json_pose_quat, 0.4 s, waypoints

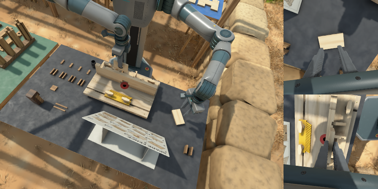R 544 24 1030, 0 0 -100, -98 17 0, 14. L 705 454 930, -1 0 -100, -93 -38 1, 40. Base. Camera 1116 159 1748, -49 3 -87, -18 98 13
{"right": {"position": [0.544, 0.024, 1.030], "rotation": [0.000, -0.642, 0.766, -0.002], "gripper": 0.014}, "left": {"position": [0.705, 0.454, 0.930], "rotation": [0.002, 0.831, -0.557, -0.002], "gripper": 0.040}, "base": [0.000, 0.000, 0.000]}

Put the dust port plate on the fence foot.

{"right": {"position": [0.503, 0.073, 1.008], "rotation": [-0.001, -0.642, 0.766, -0.002], "gripper": 0.000}, "left": {"rotation": [0.001, 0.831, -0.557, -0.002]}}
